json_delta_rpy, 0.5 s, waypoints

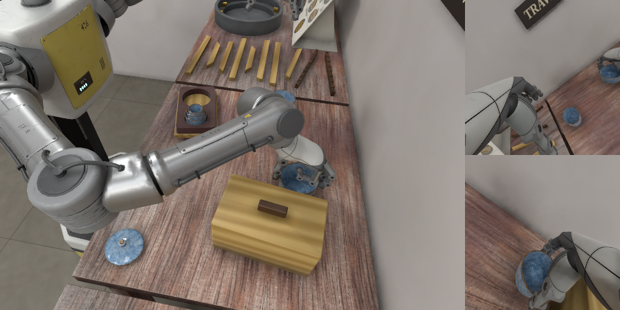R 768 -189 61, 2 0 -100, 100 2 2, 93, tips 10 -3 134, 25 106 135, 7 107 135, -11 43 71. L 627 130 306, 0 0 -100, -100 0 0, 104, tips 9 10 133, 25 -112 135, 6 -113 135, -11 -113 131. Camera 682 -624 608, -12 64 -76, 98 22 3

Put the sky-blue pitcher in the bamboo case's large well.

{"right": {"position": {"x": 0.0, "y": -0.1, "z": 0.2}, "grip": 0.71, "thumb": {"thumb_x": 0.0, "thumb_y": 17.2, "thumb_z": 0.8}, "index": {"index_x": 0.1, "index_y": -8.2, "index_z": 1.0}, "middle": {"middle_x": 0.0, "middle_y": -9.2, "middle_z": -0.1}, "ring": {"ring_x": 0.0, "ring_y": 0.0, "ring_z": -3.0}}, "left": {"position": {"x": 0.1, "y": -0.1, "z": 0.0}, "rotation": {"roll": 0.0, "pitch": -0.1, "yaw": 0.0}}}
